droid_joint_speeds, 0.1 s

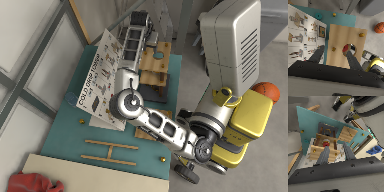R joints 132 49 -64 124 -41 100 -142, 218 -130 398, 18 25 -95, -81 58 0, 44. L joints 126 11 -94 79 -55 83 -4, 421 -55 347, 8 -27 -96, -96 -28 0, 71. Torso joints 286. Base. Camera 112 405 971, 28 -36 -89, -85 -53 -5

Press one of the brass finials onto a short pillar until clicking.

[0.00, 0.00, 0.00, 0.01, 0.00, 0.00, 0.00, 0.60, -0.04, 0.28, 0.28, 0.08, 0.14, 0.16, -0.64, 0.35, 0.001, 0.000, 0.000, 0.00]
